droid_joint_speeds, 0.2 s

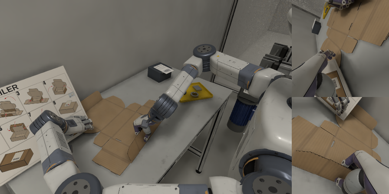R joints 88 27 -107 115 52 -78 101, 474 -44 22, -16 2 -99, 98 -7 -16, 0, tips 13 36 123, 22 47 123, 4 51 123, -13 53 121, -28 57 110. L joints 74 28 -79 54 113 -58 -96, 704 133 35, 40 -7 -91, 19 98 0, 96, tips 15 37 106, 21 -130 107, 4 -130 108, -13 -130 105, -31 -124 85. Torso joints 685. Base. Camera 171 491 675, 41 -71 -57, -84 -54 7

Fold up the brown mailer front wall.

[0.00, -0.02, 0.01, -0.06, 0.06, -0.04, -0.01, 1.00, 0.000, 0.000, 0.000, 0.000, 0.000, 0.000, 0.000, 0.000, 0.000, 0.000, 0.000, 0.000, 0.000, 0.000, 0.000, 0.00, 0.00, 0.00, 0.00, 0.00, 0.00, 0.00, 0.00, 0.000, 0.000, 0.000, 0.000, 0.000, 0.000, 0.000, 0.000, 0.000, 0.000, 0.000, 0.000, 0.000, 0.000, 0.000, 0.000, 0.000, 0.000, 0.00]
